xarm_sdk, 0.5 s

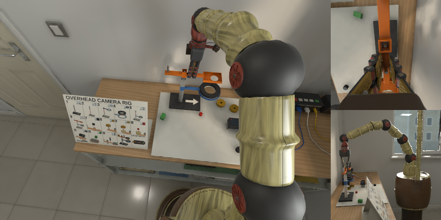R 646 308 1106, 0 0 -100, 96 26 0, 15. Camera 43 221 1729, 48 19 -86, 36 -93 0
arm.set_servo_cartesian([646.2, 307.9, 1106.2, 180.0, -0.2, 105.3])
arm.set_gripper_position(99)

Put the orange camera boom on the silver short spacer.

arm.set_servo_cartesian([646.2, 307.1, 1090.9, 179.9, -0.2, 105.4])
arm.set_gripper_position(40)
